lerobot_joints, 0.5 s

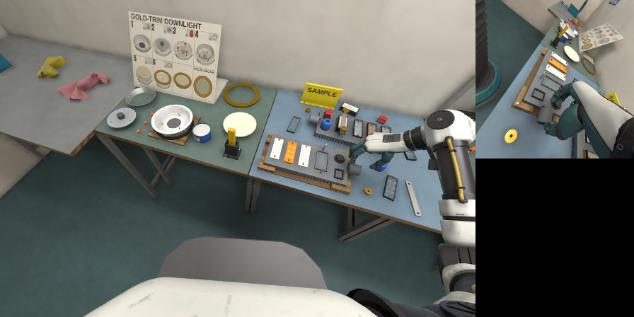R joints 21 46 90 80 -92 -60, 451 -396 94, 0 0 -100, 40 92 0, 44, tips 15 18 124, 24 76 125, 7 76 125, -10 40 66, -21 39 59. Torso joints 376. Base. Camera 73 -1 646, 56 4 -83, 7 -100 -1
{"j1.pos": 20.5, "j2.pos": 46.5, "j3.pos": 90.3, "j4.pos": 79.8, "j5.pos": -92.3, "j6.pos": -59.7, "grip.pos": 45, "thumb_x.pos": 15.1, "thumb_y.pos": 17.6, "thumb_z.pos": 124.3, "index_x.pos": 24.1, "index_y.pos": 76.0, "index_z.pos": 125.5, "middle_x.pos": 6.7, "middle_y.pos": 76.4, "middle_z.pos": 125.1, "ring_x.pos": -9.7, "ring_y.pos": 40.3, "ring_z.pos": 66.0, "little_x.pos": -21.3, "little_y.pos": 38.9, "little_z.pos": 59.3, "t1.pos": 375.9, "forward.pos": 0.0, "left.pos": 0.0, "turn_left.pos": 0.0}

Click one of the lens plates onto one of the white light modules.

{"j1.pos": 20.3, "j2.pos": 54.6, "j3.pos": 70.3, "j4.pos": 87.1, "j5.pos": -89.1, "j6.pos": -76.6, "grip.pos": 45, "thumb_x.pos": 15.2, "thumb_y.pos": 17.0, "thumb_z.pos": 124.3, "index_x.pos": 24.1, "index_y.pos": 76.4, "index_z.pos": 125.6, "middle_x.pos": 6.6, "middle_y.pos": 75.9, "middle_z.pos": 125.1, "ring_x.pos": -9.7, "ring_y.pos": 40.3, "ring_z.pos": 66.0, "little_x.pos": -21.2, "little_y.pos": 38.9, "little_z.pos": 58.8, "t1.pos": 375.9, "forward.pos": 0.0, "left.pos": 0.1, "turn_left.pos": 0.0}
